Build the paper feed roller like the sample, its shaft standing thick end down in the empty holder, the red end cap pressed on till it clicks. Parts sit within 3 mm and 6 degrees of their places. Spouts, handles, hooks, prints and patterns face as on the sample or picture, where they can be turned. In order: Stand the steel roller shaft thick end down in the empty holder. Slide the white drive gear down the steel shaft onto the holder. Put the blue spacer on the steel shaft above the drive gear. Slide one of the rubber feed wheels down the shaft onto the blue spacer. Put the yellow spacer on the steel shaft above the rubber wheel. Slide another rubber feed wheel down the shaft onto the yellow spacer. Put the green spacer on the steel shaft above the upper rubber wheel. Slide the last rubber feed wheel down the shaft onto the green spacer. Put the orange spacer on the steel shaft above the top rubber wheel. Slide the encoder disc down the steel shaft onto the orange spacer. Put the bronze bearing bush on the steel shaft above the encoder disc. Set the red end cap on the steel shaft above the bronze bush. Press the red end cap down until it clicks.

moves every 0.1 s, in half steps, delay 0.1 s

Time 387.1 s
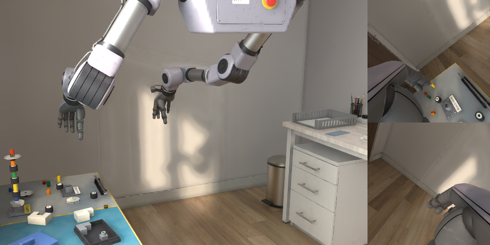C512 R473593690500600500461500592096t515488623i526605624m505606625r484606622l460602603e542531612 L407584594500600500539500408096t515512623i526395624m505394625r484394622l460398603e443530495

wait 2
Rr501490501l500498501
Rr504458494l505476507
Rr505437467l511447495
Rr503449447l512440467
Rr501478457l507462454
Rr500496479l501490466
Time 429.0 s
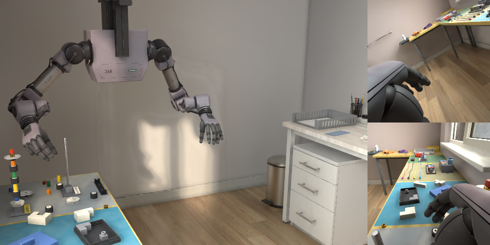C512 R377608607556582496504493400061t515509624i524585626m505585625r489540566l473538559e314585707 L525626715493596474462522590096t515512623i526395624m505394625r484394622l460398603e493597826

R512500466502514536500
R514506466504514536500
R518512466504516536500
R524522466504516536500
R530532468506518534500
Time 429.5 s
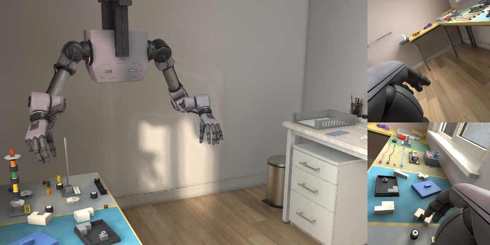C512 R379608597524597492491494401061t515509624i524585626m505585625r489540566l473538559e351597696 L525626715493596474462522590096t515512623i526395624m505394625r484394622l460398603e493597826

R536542474508520532500
R540552480510524530500
R546566490510526528500
R550572500508528524500
R548576516508532518500
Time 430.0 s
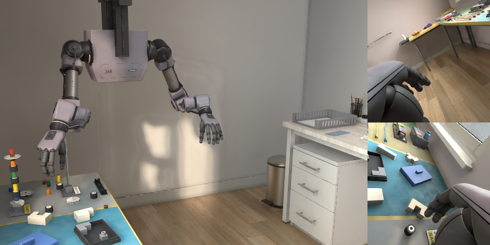C512 R387619592499600497474497404061t515509624i524585626m505585625r489540566l473538559e375596693 L525626715494596474462522590096t515512623i526395624m505394625r484394622l460398603e493597826

R546574526508534510500
R534560530506534504500
R524546528502534500500
R512526518500526498500
R504514510500516496500
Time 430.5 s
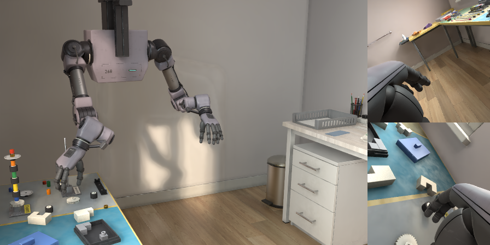C512 R397636599491600505444499417061t515509624i524585626m505585625r489540566l473538559e391593695 L525626715493596474462522590096t515512623i526395624m505394625r484394622l460398603e493597826

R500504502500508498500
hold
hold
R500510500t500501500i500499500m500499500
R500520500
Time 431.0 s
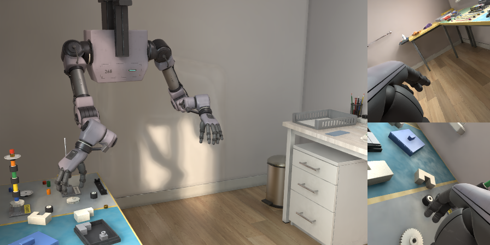C512 R397637599493600505439500420061t515509624i524585626m505585625r489540566l473538559e391593695 L525626715493596474462522590096t515512623i526395624m505394625r484394622l460398603e493597826

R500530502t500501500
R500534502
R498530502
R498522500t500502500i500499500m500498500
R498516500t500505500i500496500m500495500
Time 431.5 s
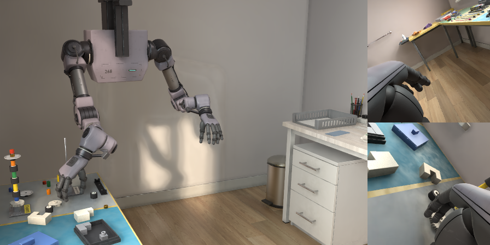C512 R397645600493600505440500420059t515510624i524584626m505584625r489540566l473538559e391593695 L525626715493596474462522590096t515512623i526395624m505394625r484394622l460398603e493597826

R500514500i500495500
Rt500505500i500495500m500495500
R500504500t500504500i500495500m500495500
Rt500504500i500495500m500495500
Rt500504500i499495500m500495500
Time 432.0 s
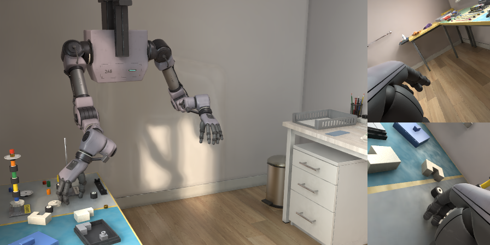C512 R397647600493600505440500420046t515516624i523578626m505576625r489540566l473538559e390593695 L525626715493596474462522590096t515512623i526395624m505394625r484394622l460398603e493597826

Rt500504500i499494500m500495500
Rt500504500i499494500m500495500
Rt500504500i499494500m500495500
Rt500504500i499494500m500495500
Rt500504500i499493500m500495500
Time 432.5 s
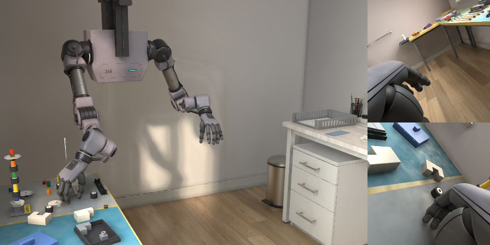C512 R397647599493600505440499420034t515521624i523571626m505569625r489540566l473538559e390593695 L525626715493596474462522590096t515512623i526395624m505394625r484394622l460398603e493597826

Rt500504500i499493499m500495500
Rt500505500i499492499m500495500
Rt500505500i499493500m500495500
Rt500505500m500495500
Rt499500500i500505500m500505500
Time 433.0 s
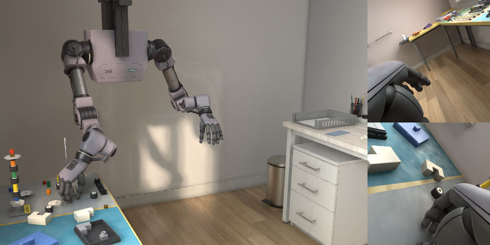C512 R397647600493600505440499420018t515529625i522561626m505561625r489540566l473538559e390593695 L525626715493596474462522590096t515512623i526395624m505394625r484394622l460398603e493597826

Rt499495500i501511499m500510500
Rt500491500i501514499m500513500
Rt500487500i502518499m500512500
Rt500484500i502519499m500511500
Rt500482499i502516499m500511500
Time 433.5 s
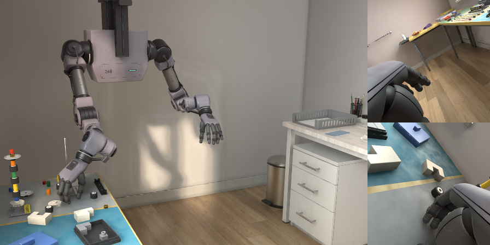C512 R397647600493600505440500420036t515522624i523575625m505573625r489540566l473538559e390594695 L525626715493596474462522590096t515512623i526395624m505394625r484394622l460398603e493597826

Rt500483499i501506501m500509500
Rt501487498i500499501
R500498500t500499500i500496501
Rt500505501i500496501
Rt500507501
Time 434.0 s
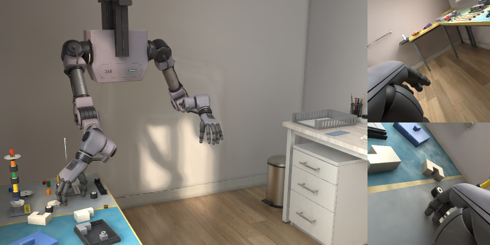C512 R397647600493600505440500420070t515501623i524587625m505585625r489540566l473538559e390594695 L525626715493596474462522590096t515512623i526395624m505394625r484394622l460398603e493597826

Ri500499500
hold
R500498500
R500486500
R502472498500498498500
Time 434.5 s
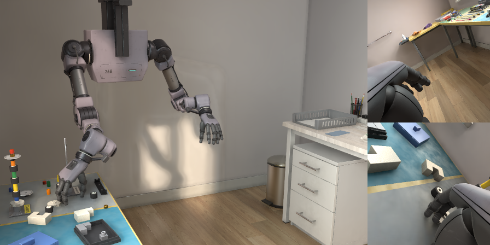C512 R397647600493600505440500420062t515508624i524585625m505585625r489540566l473538559e390594695 L525626715493596474462522590096t515512623i526395624m505394625r484394622l460398603e493597826

R506460500498490496500
R508454502496480496500
R514456508496470494500
R522462512496464490500
R532474516496464490500
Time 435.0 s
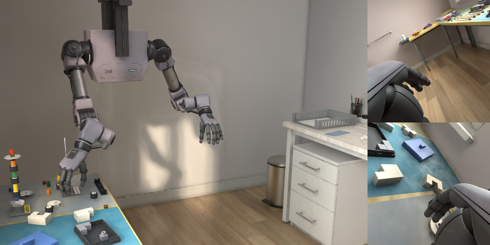C512 R400636601496600502454500411062t515508624i524585625m505585625r489540566l473538559e389596698 L525626715493596474462522590096t515512623i526395624m505394625r484394622l460398603e493597826

R542482518496464490500
R544504520496466490500
R538518518498468490500
R524522512498476492500
R512516504500484494500
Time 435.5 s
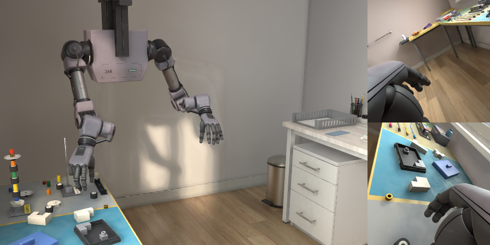C512 R410636605506600499485500401062t515508624i524585625m505585625r489540566l473538559e388601707 L525626715493596474462522590096t515512623i526395624m505394625r484394622l460398603e493597826

R504510500
hold
hold
hold
R506496508500498500500
R512490514
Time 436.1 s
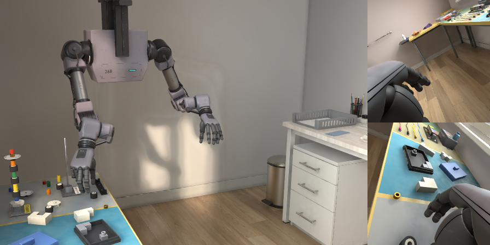C512 R411638605507600499488500401062t515508624i524585625m505585625r489540566l473538559e387601707 L525626715493596474462522590096t515512623i526395624m505394625r484394622l460398603e493597826

R516470514500496502500
R512458506500496502500
R496482490
R482520480500502500500
R482534486500504500500
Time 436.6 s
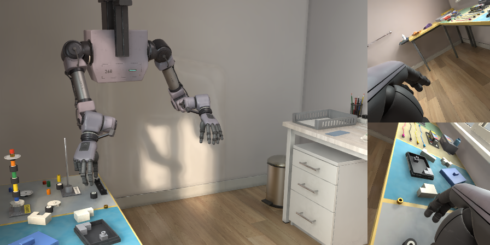C512 R413633606506600499490500400062t515508624i524585625m505585625r489540566l473538559e388601707 L525626715493596474462522590096t515512623i526395624m505394625r484394622l460398603e493597826

R494528498500504498500
R500516504
hold
hold
hold
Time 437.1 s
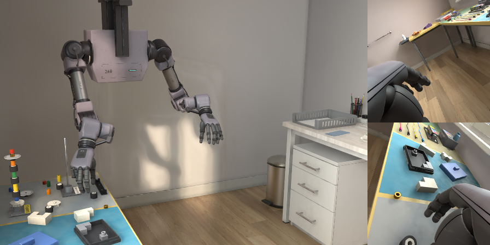C512 R411638605507600499488500401062t515508624i524585625m505585625r489540566l473538559e387601707 L525626715493596474462522590096t515512623i526395624m505394625r484394622l460398603e493597826

R510498504
R520492506500500498500
R524472506
R520458504500500498500
R494480498
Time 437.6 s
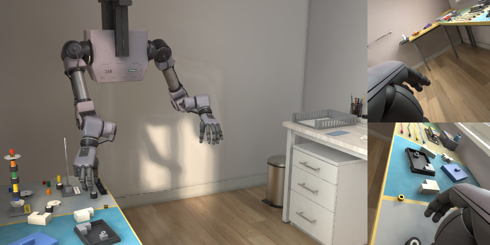C512 R414635607508600499488500401062t515508624i524585625m505585625r489540566l473538559e389601708 L525626715493596474462522590096t515512623i526395624m505394625r484394622l460398603e493597826

R472516490500500502500
R472534492
R488528498
R500516502
hold
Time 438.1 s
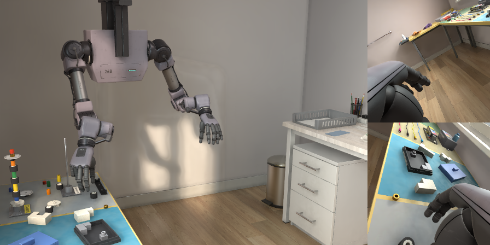C512 R411637605507600499488500401062t515508624i524585625m505585625r489540566l473538559e387601707 L525626715493596474462522590096t515512623i526395624m505394625r484394622l460398603e493597826

hold
hold
R498500498500506500500
R494500496500512502500
R484498492500522502500
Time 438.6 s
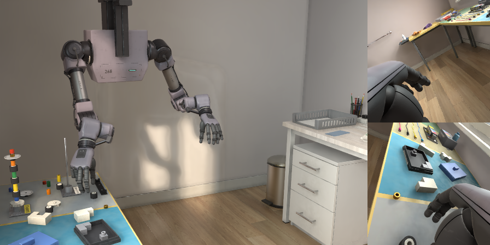C512 R411638605507600499487500401062t515508624i524585625m505585625r489540566l473538559e387601707 L525626715493596474462522590096t515512623i526395624m505394625r484394622l460398603e493597826

R478496490500530502500
R474494488500536502500
R472490488500538502500
R470488488500538502500
R468488486502538502500
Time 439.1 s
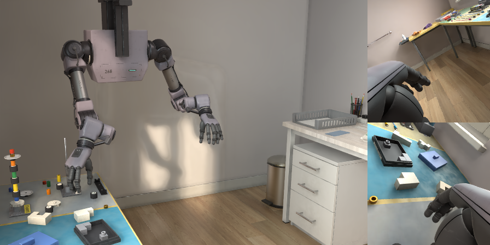C512 R404636602505600497457500410062t515508624i524585625m505585625r489540566l473538559e388599703 L525626715493596474462522590096t515512623i526395624m505394625r484394622l460398603e493597826

R470488486502536500500
R470486484500538500500
R470488486500538500500
R466488484500538502500
R458492482500536502500
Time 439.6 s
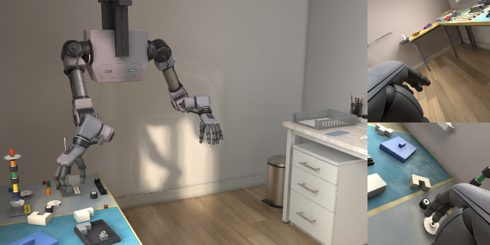C512 R396633599504600496429500430062t515508624i524585625m505585625r489540566l473538559e389594695 L525626715493596474462522590096t515512623i526395624m505394625r484394622l460398603e493597826

R450496480500538500500
R444510480498536498500
R444522480498534500500
R460526486498524500500
R480524492498516500500
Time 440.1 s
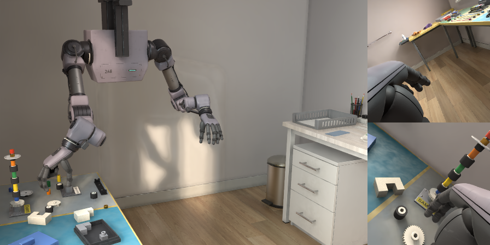C512 R384634594503600494411500454062t515508624i524585625m505585625r489540566l473538559e385590688 L525626715493596474462522590096t515512623i526395624m505394625r484394622l460398603e493597826

R494516498
R498506500500502500500
R500500500
hold
hold
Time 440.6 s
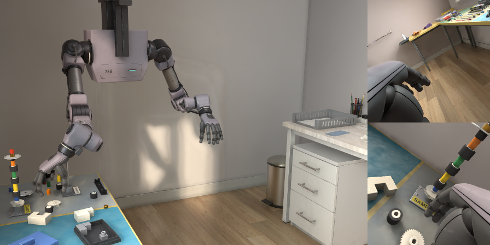C512 R381638593503600494408500461062t515508624i524585625m505585625r489540566l473538559e385589686 L525626715493596474462522590096t515512623i526395624m505394625r484394622l460398603e493597826

hold
hold
R502500498
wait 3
R500508500t500502500i500499500m500498500
R502518500t500505500i500498500
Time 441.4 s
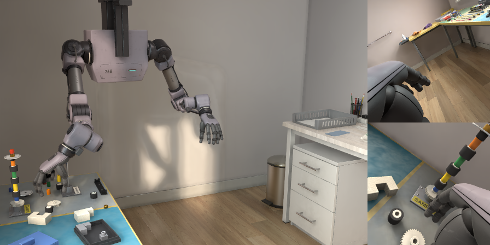C512 R381638593503600494408500461062t515508624i524585625m505585625r489540566l473538559e385588686 L525626715493596474462522590096t515512623i526395624m505394625r484394622l460398603e493597826

R502530500t500501500i500499500m500499500
R502534498
R502530498
R502522498t500502500i500498500m500498500
R500518500t500505500i500495500m500495500
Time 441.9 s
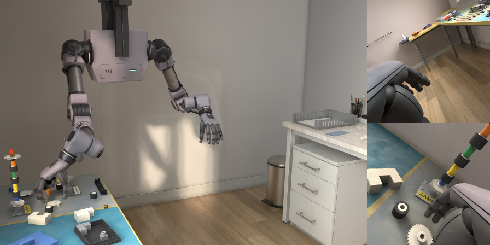C512 R382644592503600494408500461059t515510624i524583625m505584625r489540566l473538559e386587685 L525626715493596474462522590096t515512623i526395624m505394625r484394622l460398603e493597826

R500514500m500495500
R500508500t500505500i500495500m500495500
Rt500504500i500495500m500495500
Rt500504500i500495500m500495500
Rt500504500i500495500m500495500
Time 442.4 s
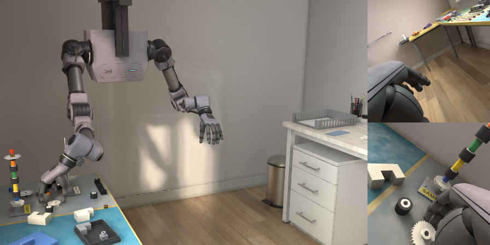C512 R382647592503600494408500461046t515516624i523577625m505577625r489540566l473538559e386587684 L525626715493596474462522590096t515512623i526395624m505394625r484394622l460398603e493597826

Rt500499500i500495500m500495500
Rt499500500i500499500m500499500
Rt500506499i500499499m500499499r500500499l500500499
Rt500508499r500500497l500500497
Ri500498499m500498499
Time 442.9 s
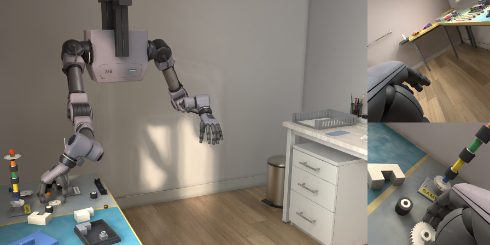C512 R382647592503600494408500461042t515516624i523573625m505573625r489540566l473538559e386587684 L525626715493596474462522590096t515512623i526395624m505394625r484394622l460398603e493597826

Rt501506500i500497500r500500497
Rt501505500i500496500m500496500r500500497l500500498
hold
R500498500r500501498l500501498
R500486500
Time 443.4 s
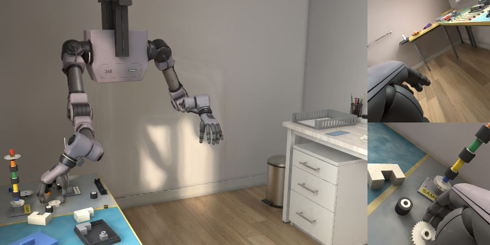C512 R382647592503600494408500461041t515518624i523573625m505573626r489540560l473538555e386587684 L525626715493596474462522590096t515512623i526395624m505394625r484394622l460398603e493597826

R502470500500498500500
R508450496500488500500t500506499i500497500m500497499r500501499l500500499
R518438494500474500500t500504499i500497500m500497499
R530426492500466500500t499499500i500500501m500499500r500499507l500499506
R536420494500464500500t499501501i500498501m500496501
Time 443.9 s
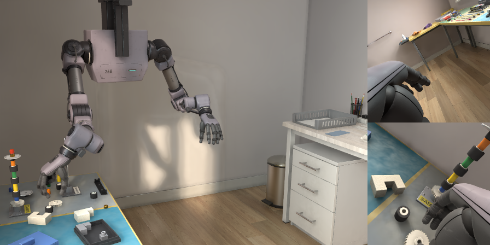C512 R384637591503600494412500452030t516524624i522569625m505570625r488541559l473539553e385589686 L525626715493596474462522590096t515512623i526395624m505394625r484394622l460398603e493597826

R534412498500464498500t499502501i500495500
R518442500500476498500i499493499m500495500
R504476500500490500500t500505500i499493500m500494500
Rt500505500i500495500m500495500
Rt500505500i500495500m500495500
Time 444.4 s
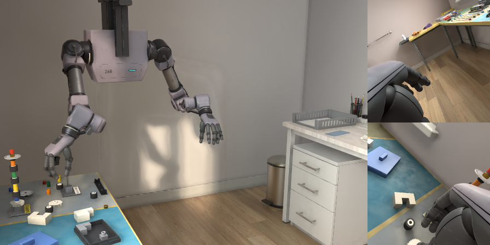C512 R390621591505600495426500432021t515527624i522563625m505564625r489540566l473538560e386590688 L525626715493596474462522590096t515512623i526395624m505394625r484394622l460398603e493597826

R500500500t500504500i499494500m500494500
Rt500505500i499495500m500495500
Rt500505500i499494500m500494500
Rt500505500i499494500m500494500
Rt500502500i500499500m500500499
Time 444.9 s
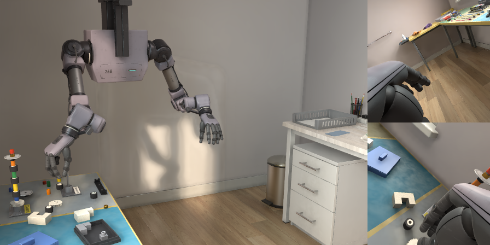C512 R390621591505600495426500433006t515534624i521555626m505555626r489540566l473538560e386590688 L525626715493596474462522590096t515512623i526395624m505394625r484394622l460398603e493597826

R498506500500502500500t500497500i501511501m500508500
R494514502502506502500t500492500i501513500m500512500
R484528504504512502500t500490500i501513499m500513500
R476544504504520504500t500489500i501511499m500512500
R472554504504526504500t500489500i501511500m500511500
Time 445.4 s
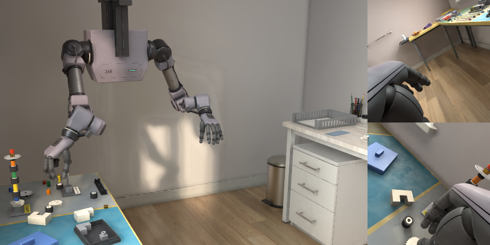C512 R388626591504600496422501437022t515528624i522565625m505566625r489540566l473538560e385590687 L525626715493596474462522590096t515512623i526395624m505394625r484394622l460398603e493597826

R476556504506526504500t500488500i501511500m500511500
R484546504506520504500t500488500i501511500m500511500
R492530502504514504500t500489500i501511500m500511500
R498516500
R500506500500502500500t500496500
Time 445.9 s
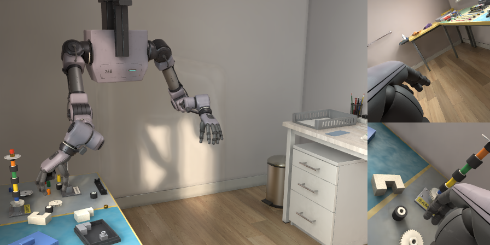C512 R383637592500600500412500453057t515511625i524583626m505583625r489540566l473538560e386587684 L525626715493596474462522590096t515512623i526395624m505394625r484394622l460398603e493597826

hold
hold
R500510500t500501500m500499500
R500520500t500503500
R500530500t501507500i500497500m500497500r500500498l500500498
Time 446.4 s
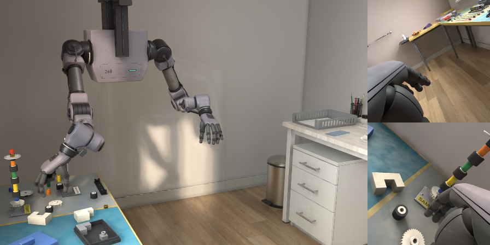C512 R383638592500600500412500453061t515509625i524585626m505585625r489540566l473538560e386587684 L525626715493596474462522590096t515512623i526395624m505394625r484394622l460398603e493597826

R502534500t500501500i500500499m500499500r500500499l500499500
R502532500t500498500i500499500
R500524500t500501500i500499500m500498500r500500501l500500501
R500518500t500504500i499495500m500495500
R500514500
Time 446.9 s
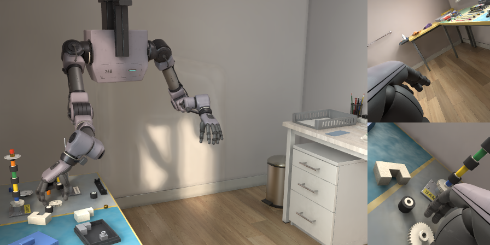C512 R383646592500600500412500453057t515511625i524584625m505583625r489540565l473537560e387586683 L525626715493596474462522590096t515512623i526395624m505394625r484394622l460398603e493597826

R500508500t500504500i500495500m500495500
Rt500504500i500495500m500495500
Ri500495500m500495500
Rt500504500i500495500m500495500
Rt500505500i500495500m500495500
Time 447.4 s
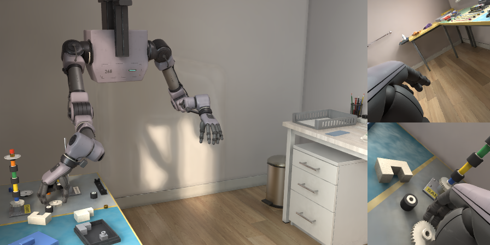C512 R383647592500600500412500453044t515516625i523576625m505575625r489540566l473538560e387585683 L525626715493596474462522590096t515512623i526395624m505394625r484394622l460398603e493597826

Rt500500499i500495500m500500499
Rt500504499i500499500m500499499
Rt501509499i500498500m500497499r500500497l500500497
hold
Rm500496499r500500497
Ri500497499m500496499r500500497l500500498
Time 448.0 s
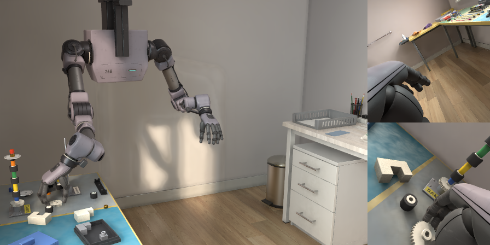C512 R383647592500600500412500453041t515518625i523573626m505573625r489540563l473538557e387585683 L525626715493596474462522590096t515512623i526395624m505394625r484394622l460398603e493597826

Rl500500498
Rt500508499r500500497l500500498
R500498500r500500497l500500498
R500494500
R500490500
R500484500r500501499l500501499
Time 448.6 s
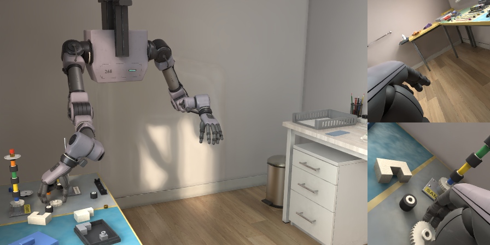C512 R383647592500600500412500453041t515518624i523573625m505573625r489540559l473538554e387586683 L525626715493596474462522590096t515512623i526395624m505394625r484394622l460398603e493597826

R500480500
R500480500
R500486500r500501499l500501499
R500494500
hold
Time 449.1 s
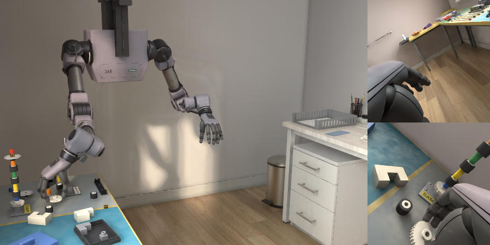C512 R383643593500600500412500453041t515518624i523573625m505573625r488542557l472539552e386586684 L525626715493596474462522590096t515512623i526395624m505394625r484394622l460398603e493597826

hold
R500488500500496500500
R502476498500492500500
R504462498500482500500
R508452498500470500500
R512444498500464500500
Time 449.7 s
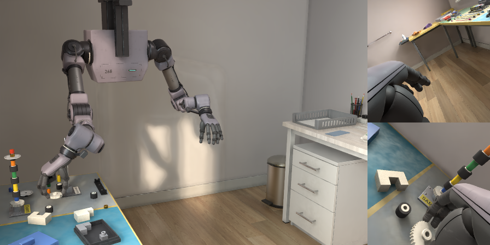C512 R383638592500600500415500447041t515518624i523573625m505573625r488542557l472539552e386588685 L525626715493596474462522590096t515512623i526395624m505394625r484394622l460398603e493597826

R514440498500462500500
R516436500500462500500
R514432504500460500500
R510426508500462500500
R506420512500462500500
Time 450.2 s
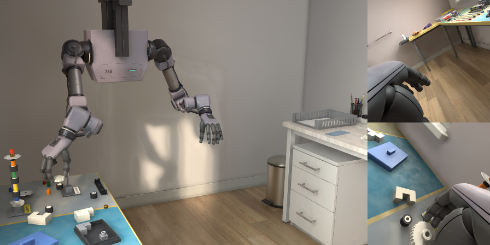C512 R387620593500600500441500419041t515518624i523573625m505573625r488542557l472539552e382592690 L525626715493596474462522590096t515512623i526395624m505394625r484394622l460398603e493597826

R502416518500462500500
R500414524502460500500
R496414530502462500500
R492412534500462500500
R490424538500462500500
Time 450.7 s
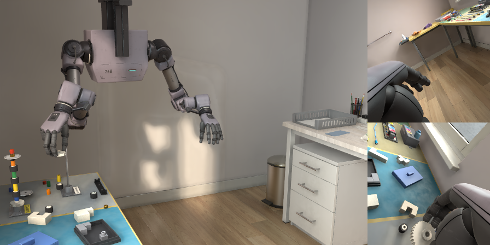C512 R388599598500600500470500405041t515518624i523573625m505573625r488542557l472539552e378593689 L525626715493596474462522590096t515512623i526395624m505394625r484394622l460398603e493597826

R488432542502460500500
R490450544502460500500
R494466546502462498500
R498492548502462498500
R504510544502462500500t502508499
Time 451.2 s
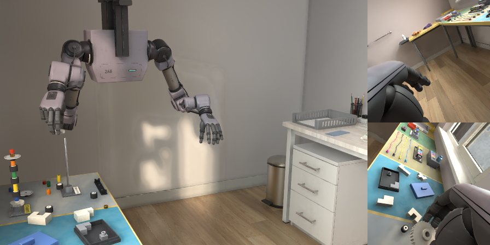C512 R385584609500600499505499400041t515518624i523573625m505573625r488542557l472539552e366593688 L525626715493596474462522590096t515512623i526395624m505394625r484394622l460398603e493597826

R508526542502462500500
R512532538502466498500
R508524528502474498500
R506512516500484498500
R502504508
